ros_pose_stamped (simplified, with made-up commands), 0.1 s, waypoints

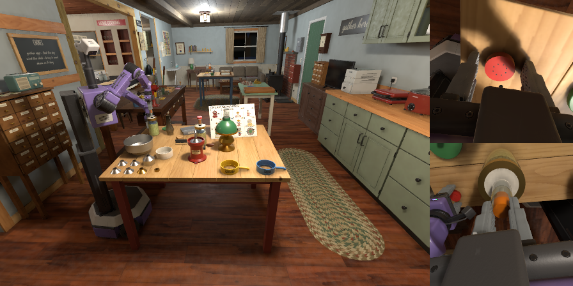R 456 54 259, 0 0 -100, -56 -83 0, 23. L 496 244 14, 1 0 -100, 78 -63 0, 60. Base. Camera -140 -1699 730, 54 72 -43, 79 -61 -2
right_pose: {position: {x: 0.4558, y: 0.0538, z: 0.2592}, orientation: {x: 0.957, y: -0.291, z: -0.001, w: 0.000}}
right_gripper: {position: 0.0230}
left_pose: {position: {x: 0.4961, y: 0.2445, z: 0.0142}, orientation: {x: -0.902, y: -0.431, z: -0.005, w: 0.000}}
left_gripper: {position: 0.0595}
base: {forward: 0.0000, left: 0.0000, turn_left: 0.000}

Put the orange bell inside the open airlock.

right_pose: {position: {x: 0.4554, y: 0.0539, z: 0.2578}, orientation: {x: 0.957, y: -0.292, z: 0.000, w: 0.000}}
right_gripper: {position: 0.0204}
left_pose: {position: {x: 0.4961, y: 0.2448, z: 0.0141}, orientation: {x: -0.899, y: -0.438, z: -0.003, w: -0.001}}
